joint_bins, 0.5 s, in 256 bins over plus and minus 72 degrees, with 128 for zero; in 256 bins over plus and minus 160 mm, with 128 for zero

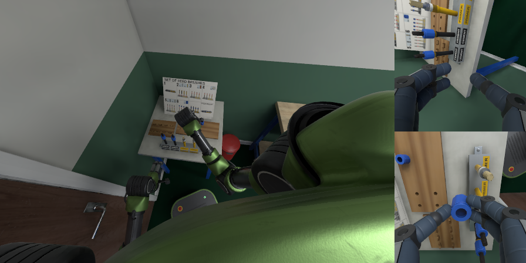R joints -17 4 116 -28 -87 -142, 514 -145 220, 4 -1 -100, -89 46 -4, 19, tips 0 -19 145, 12 16 146, -12 17 147. L joints -25 -31 137 0 -98 -1, 350 93 193, 67 -33 -66, -60 29 -75, 26, tips 0 22 145, 12 -21 147, -12 -21 147. Torso joints 785. Base. Head -22 60. Camera 94 -25 924, 46 -19 -86, -38 -92 0

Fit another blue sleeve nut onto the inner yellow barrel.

120 125 130 134 132 119 8 128 128 128 128 128 128 128 128 128 128 128 128 128 128 128 52 128 128 128 128 128 128 128 128 128 128 128 128 128 128 128
